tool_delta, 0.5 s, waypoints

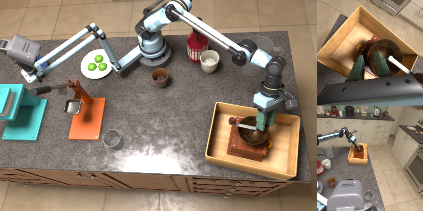R 240 866 305, -4 85 -53, -83 -32 -45, 32. Camera 1019, -13 90 41, 99 14 0

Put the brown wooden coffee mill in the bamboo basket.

R482525413499500499500
